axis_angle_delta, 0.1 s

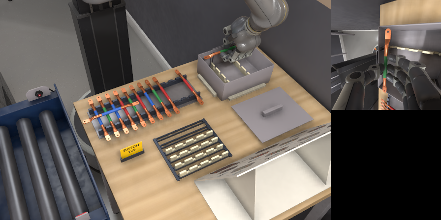R 473 306 946, -53 1 -85, 85 -2 -53, 4, tips 0 -15 175, 30 12 178, 0 12 178, -30 12 178. Base. Camera 1222 -352 1714, -58 30 -75, 47 88 -1

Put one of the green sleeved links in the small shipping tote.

position: -0.1 0.0 -2.6; gripper: 0.0; thumb: 0.0 1.4 -0.6; index: 0.0 -0.6 -0.3; middle: 0.0 -0.8 -0.3; ring: 0.0 -0.7 -0.3
base: 0.0 0.0 0.0
